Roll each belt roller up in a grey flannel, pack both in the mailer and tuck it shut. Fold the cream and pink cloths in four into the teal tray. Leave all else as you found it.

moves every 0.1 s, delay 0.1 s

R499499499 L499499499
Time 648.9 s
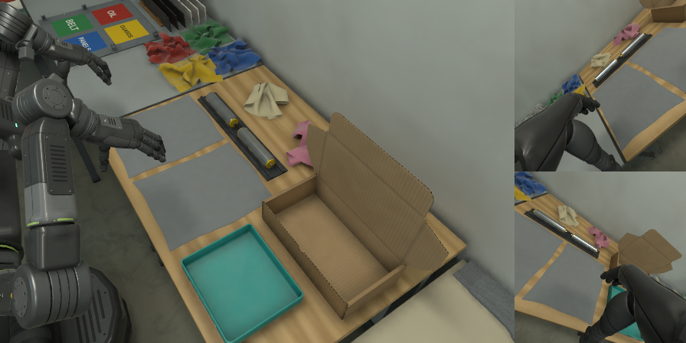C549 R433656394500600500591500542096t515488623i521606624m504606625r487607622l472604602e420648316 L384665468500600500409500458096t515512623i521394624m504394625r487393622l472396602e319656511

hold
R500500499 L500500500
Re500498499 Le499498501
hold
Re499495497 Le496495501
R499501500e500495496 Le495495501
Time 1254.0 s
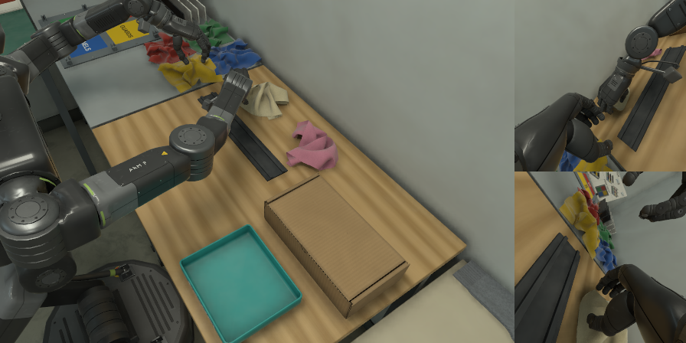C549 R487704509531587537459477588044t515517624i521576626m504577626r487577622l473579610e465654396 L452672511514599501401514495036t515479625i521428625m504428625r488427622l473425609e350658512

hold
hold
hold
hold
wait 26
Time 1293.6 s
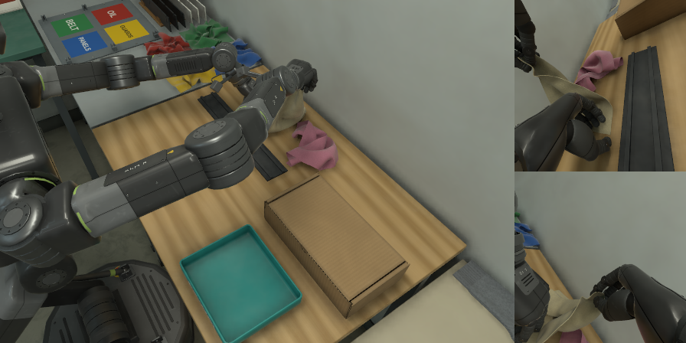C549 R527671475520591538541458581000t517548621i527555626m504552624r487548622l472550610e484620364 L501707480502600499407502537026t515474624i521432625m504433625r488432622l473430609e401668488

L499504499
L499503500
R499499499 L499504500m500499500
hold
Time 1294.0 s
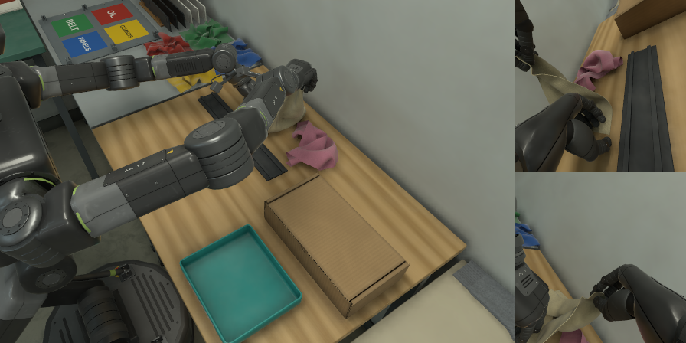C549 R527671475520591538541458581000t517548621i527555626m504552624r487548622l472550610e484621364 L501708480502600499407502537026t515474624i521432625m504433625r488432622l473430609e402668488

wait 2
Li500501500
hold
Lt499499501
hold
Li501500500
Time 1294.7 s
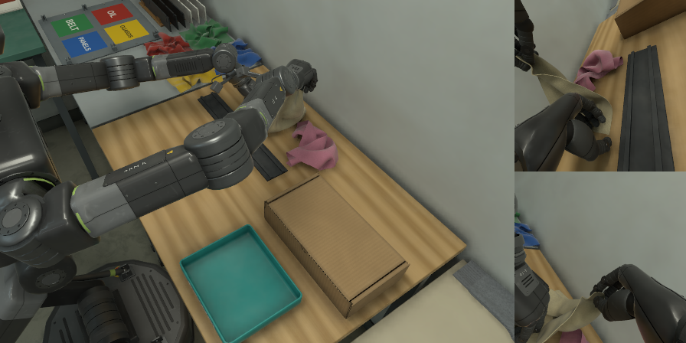C549 R527671475520591538541458581000t517548621i527555626m504552624r487548622l472550610e484621364 L501707480502600499407502537026t515474625i521433625m504432625r488432622l473430609e402668488

Li500499500
Lt499498500i500501500r500501500
L499504499m500502500r500502500l500502500
L500504499t500497499i500501500m500500501r500501500l499500500
L500503499t500496499m500499500r500504500l500505500
L501503499t500491498i500503499m500501499r500505500l500506500
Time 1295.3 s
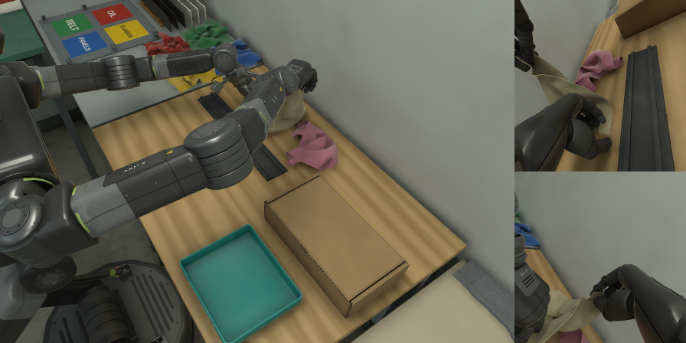C549 R527671475520591538541458581000t517548621i527555626m504552624r487548622l472550610e484621364 L501708480501600499407502537025t515474625i521434625m504433625r488434622l472431609e402668487

Lt501486497i500506499m500502499
L501502498t502478493i500510497m500505498
L501502498t502480493i500509497m500505499
Lt502479490i499512496m500507498r500502500l500501500
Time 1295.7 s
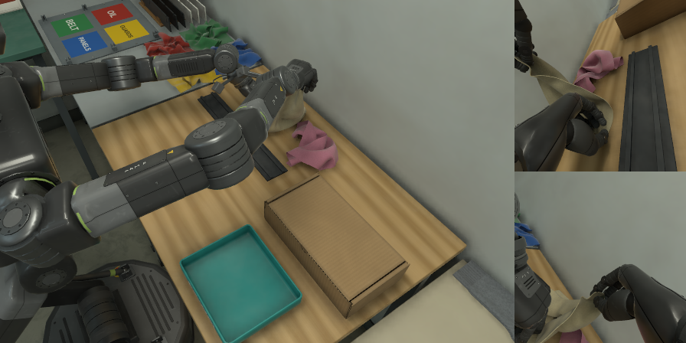C549 R528671475519591538541458581000t517548621i527555626m504552624r487548622l472550610e484621364 L502708480502600499407502537000t517454619i521443623m504438623r488438622l473437609e403668487

L500501499
L500501499t502487494i499510497m500504499r500502500l500502500
L501501499t499514507i500498503m500499503r500502500l500503500
L501501499t500513506i501498502m500499503r500503500
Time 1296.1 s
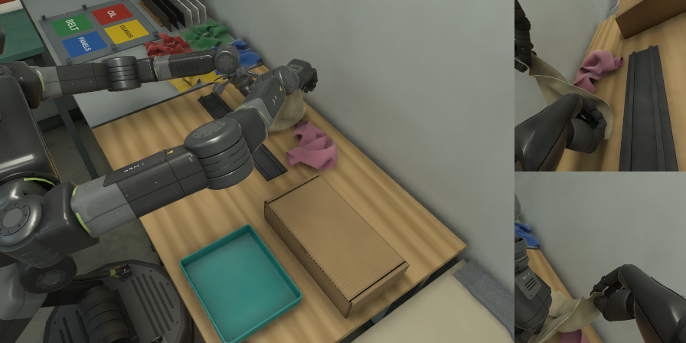C549 R527670475520591538541458581000t517548621i527555626m504552624r487548622l472550610e484620364 L502708479502600499407502537000t515452619i520444624m504442623r488440622l473439609e403668486

L501502498t500510505i501500502m500500503r500503500l500503500
L501502498t500502501i500498501m500498501r500504500l500504500
L501503498t501491498i500503499m500500499
Lt503479491i499510496m500504498r500503500l500503500
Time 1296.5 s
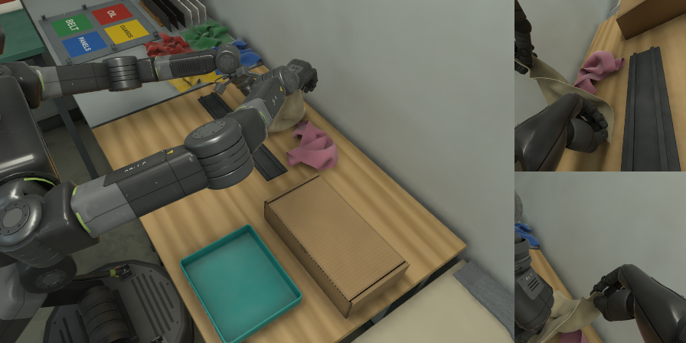C549 R527671475520591538541458581000t517548621i527555626m504552624r487548622l472550610e484621364 L503708479502600499407502537000t515458623i521445624m504442624r488445622l473443609e404667486

L500503499t504473486i499513494m500507497
hold
Lt505479488i499513494r500501500
L499503500t505480489
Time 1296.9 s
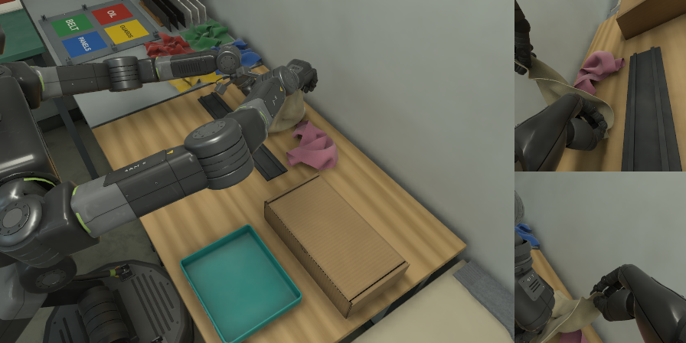C549 R527671475520591538541458581000t517548621i527555626m504552624r487548622l472550610e484621364 L504708479502600499407502537000t513451620i520446624m504445623r488446622l473445609e404667485

hold
Ll500501500
Lt506479489
hold
hold
Lr500501500
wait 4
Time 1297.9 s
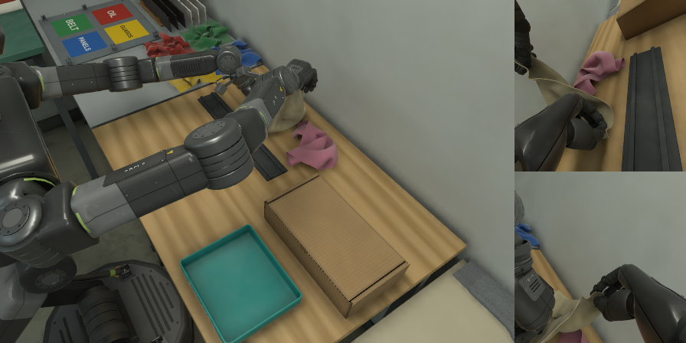C549 R527671475520591538541458581000t517548621i527555626m504552624r487548622l472550610e484621364 L504708479502600499407502537000t513451621i520446624m504445623r488448622l473446609e405667485

hold
hold
hold
hold
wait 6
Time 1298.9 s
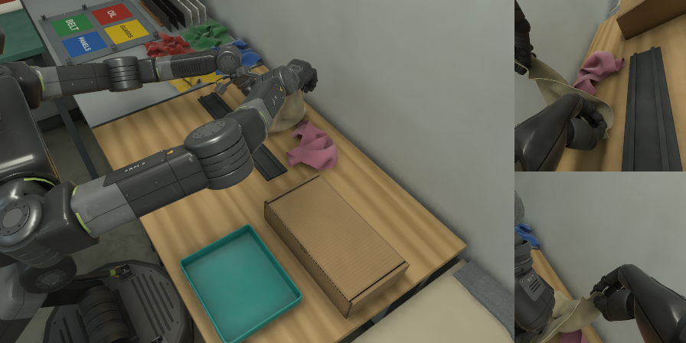C549 R527671475520591538541458581000t517548621i527555626m504552624r487548622l472550610e484621364 L504708479502600499407502537000t513451621i520446624m504445623r488448622l473446609e405667485

hold
L499498500
L498497500
L498494500500499500500
L498491500i500515494
L498488501500499499500t502508504i501499501m500499502r500503500l500502500
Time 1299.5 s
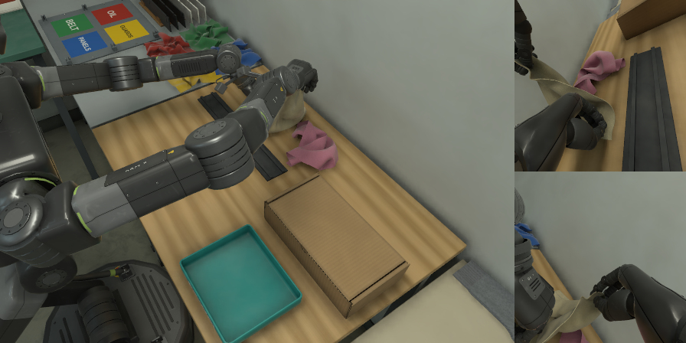C549 R528671475519591538541458581000t517548621i527555626m504552624r487548622l472550610e484620364 L504707479502600499407502537000t513450620i520445624m504445623r488448622l473446609e404667486

L498491500t502505504i501502501m500501502r500505500l500505500
Li501503501m500502502
Lt501498501i501505500m500504500l500504500
Lt502494498i500505498m500502499r500497500l500498500
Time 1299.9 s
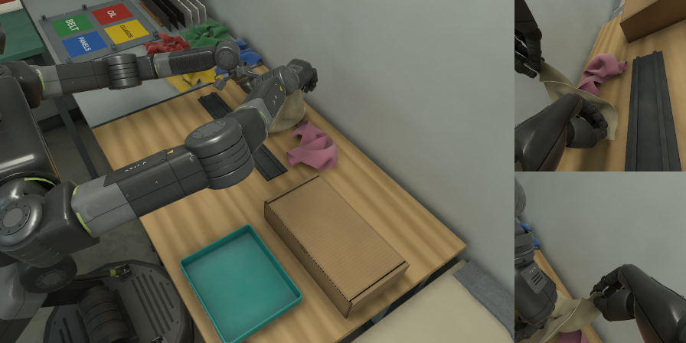C549 R528671475520591538541458581000t517548621i527555626m504552624r487548622l472550610e484620364 L503704479502600499407503536000t514456624i521445626m504446626r488452622l473450609e404666487

Lt502485494i499510496m500504498
Lt501495498i499504498m500502499r500497500
Lt501498499m500501500
hold
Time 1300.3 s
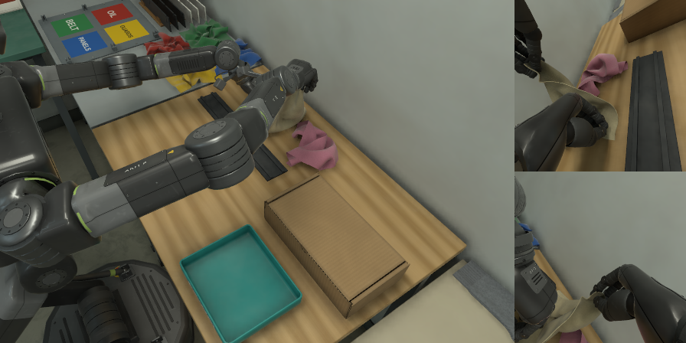C549 R528671475520591538541458581000t517548621i527555626m504552624r487548622l472550610e484620364 L503704479502600499407503536000t514455624i521446626m504447625r488449622l473448609e404666487

Li500503499
Lt501497499
hold
hold
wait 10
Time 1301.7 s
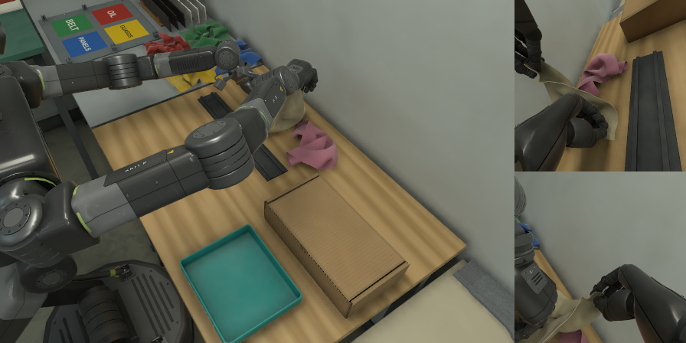C549 R528671475520591538541458581000t517548621i527555626m504552624r487548622l472550610e484620364 L503704479502600499407503536000t514455624i521446626m504447625r488449622l473447609e404666487

hold
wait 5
Lt501498498
Li500502499
Lt501498499
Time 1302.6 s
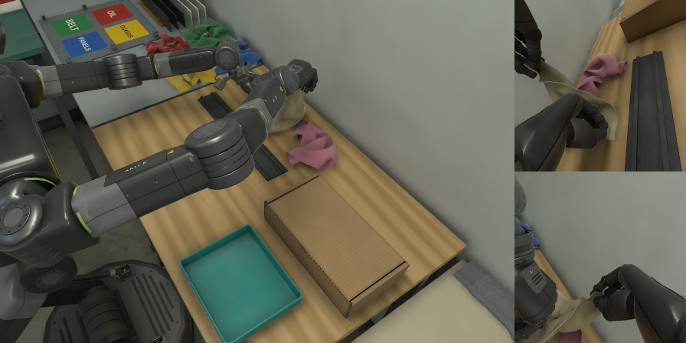C549 R528671475520591538541458581000t517548621i527555626m504552624r487548622l472550610e484620364 L503704479502600499407503536000t514456623i521447625m504447625r488449622l473447609e404666487

hold
hold
hold
Lt501497499
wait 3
Li500503499
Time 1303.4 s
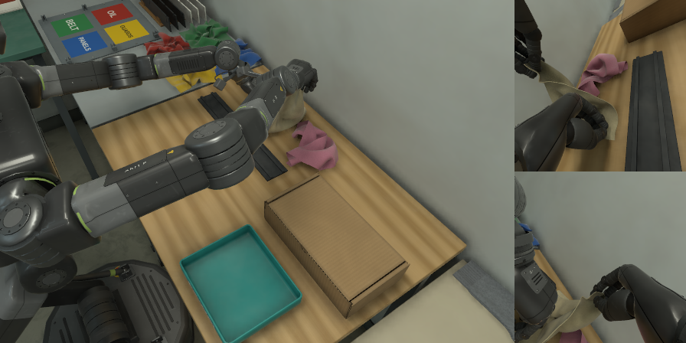C549 R528671475520591538541458581000t517549621i527555626m504552624r487548622l472550610e484620364 L503704479502600499407503536000t514456623i522447625m504447625r488449622l473447609e404666487

hold
hold
hold
hold
hold
hold
hold
Lt501496499i499503499
hold
hold
hold
Lt501497499
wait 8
Li500502499
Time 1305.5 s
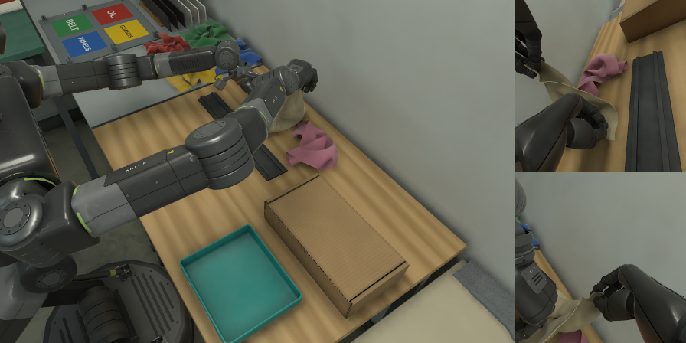C549 R528671475520591538541458581000t517549621i527555626m504552624r487548622l472550610e484620364 L503704479502600499407503536000t514456623i521446625m504447625r488449622l473447609e404666487

hold
hold
hold
hold
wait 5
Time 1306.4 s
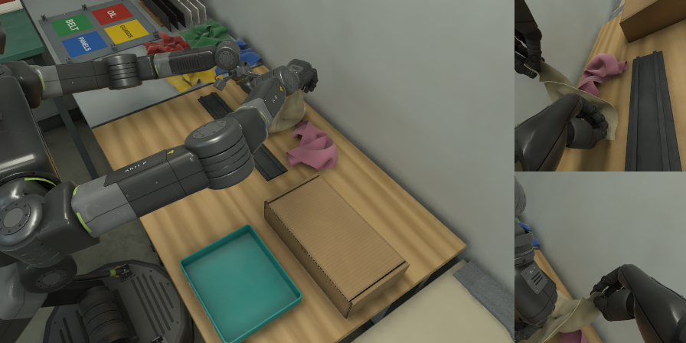C549 R528671475519591538541458581000t517549621i527555626m504552624r487548622l472550610e484620364 L503704479502600499407503536000t514455623i522446625m504447625r488449622l473447609e404666487

hold
hold
hold
hold
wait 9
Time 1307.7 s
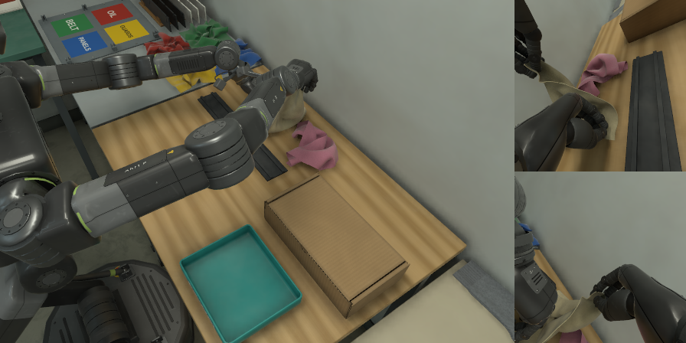C549 R528671475519591538541458581000t517549621i527555626m504552624r487548622l472550610e484620364 L503704479502600499407503536000t514455623i522446625m504447625r488449622l473447609e404666487

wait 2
Li500503499
hold
Li499504499
L499498499500498500500t501498500i499503500r500499500l500499500
L500498499500496500500t501502501i499500500m500498500r500497500l499497500
L500499500500493499500t501507501i500496500m500495500r500493500l499493500
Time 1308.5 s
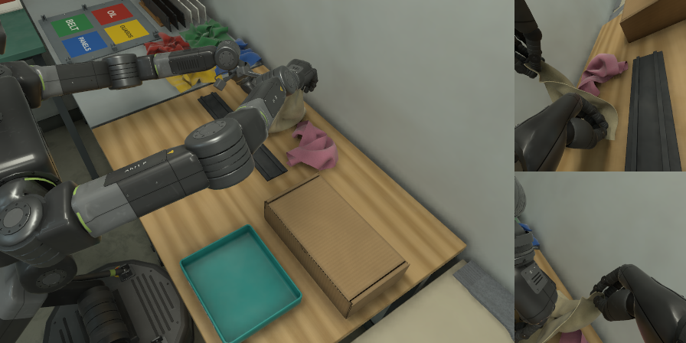C549 R528671475519591538541458581000t517549621i527555626m504552624r487548622l472550610e484620364 L503704479502600499406503534000t514456624i521446626m504447625r488449622l473447609e404666487

L501499499500491499500t501510500i500494499m500493500r500493499l500494500
L501499499500489500500t501506500i500497500m500497500r500496500l500495500
L502498499500487500500t500508500i500494500m500494500r500493500l500493500
L502499499500486499500t500504500i500496500m500497500r500496500l500495500
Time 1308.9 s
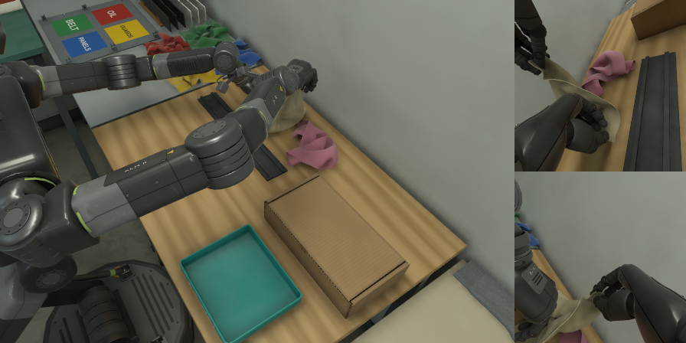C549 R528671475520591538541458581000t517549621i527555626m504552624r487548622l472550610e484620364 L504704479503600499402503521007t515464624i521442625m504442625r488442621l473440609e403667487

L502499499500487499500t500507500i500493500m500493500r500493500l500493500
L502499499500488499500t500503500i500497500m500497500r500497500l500497500
L502498499500489500500t500506500i500494500m500494500r500494500l500494500
L501498499501491500500i500496500l500496500
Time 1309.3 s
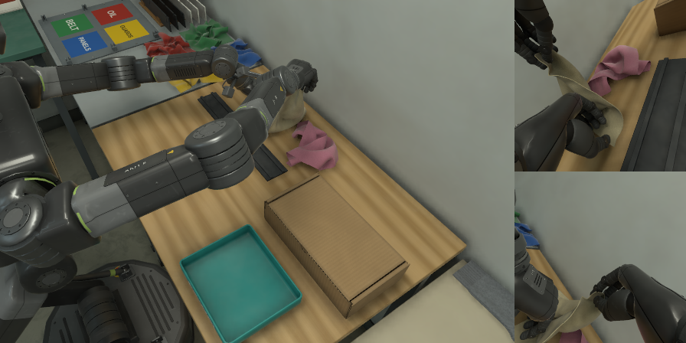C549 R528671475520591538541458581000t517549621i527555626m504552624r487548622l472550610e484620364 L506704479504600500400504502020t515470624i521436625m504436625r488435621l473433609e402668487

L500498499501494499500t500507500i500494500m500494500r500494500l500494500
L500499499i500496500
L499502500500499500500r500497500
L499503500
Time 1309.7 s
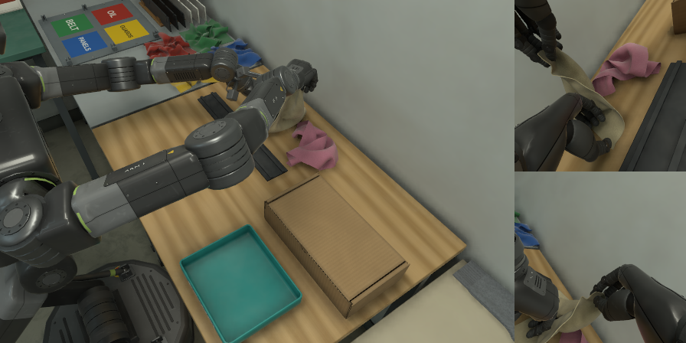C549 R528671475520591538541458581000t517549621i527555626m504552624r487548622l472550610e484620364 L506704479505600500400505495032t515477624i521430625m504429625r488429621l473427609e402668487

L499505499
L499505499
L499505499
L499503500
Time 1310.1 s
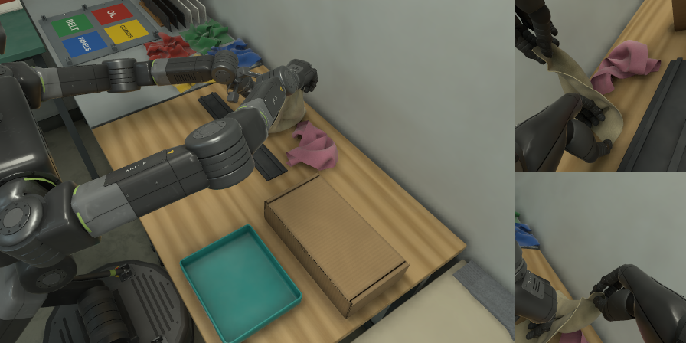C549 R528671475519591538541458581000t517549621i527555626m504552624r487548622l472550610e484620364 L506707479504600500400504495034t515478624i521429625m504429625r488428621l473427609e402670486

hold
hold
hold
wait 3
L499500499
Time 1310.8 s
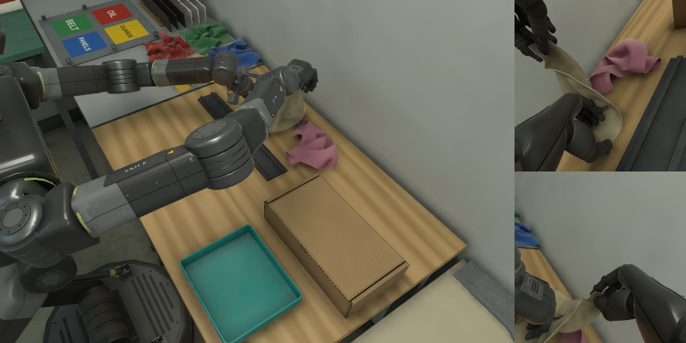C549 R527671475520591538541458581000t517549621i527555626m504552624r487548622l472550610e484621364 L506707479504600500400504495034t515478624i521429625m504429625r488428621l473427609e402670486

L499501499
L499502499t501500500
hold
L499503500
hold
L499504499
hold
Lt501500501
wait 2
L499504500
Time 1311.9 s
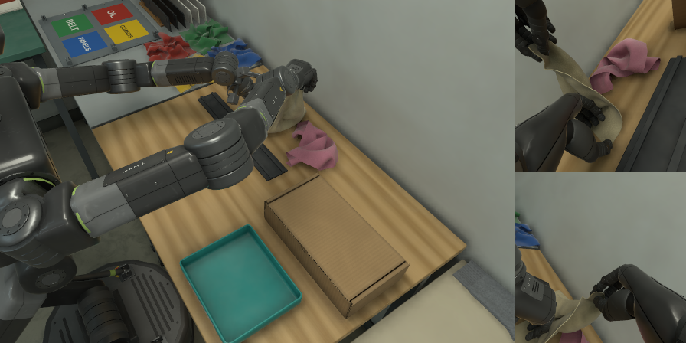C549 R527671475520591538541458581000t517549621i527555626m504552624r487548622l472550610e484621364 L506707479504600500400504495034t515478625i521429625m504429625r488428621l473427609e403670486

hold
hold
Lt501500500
hold
L499504499
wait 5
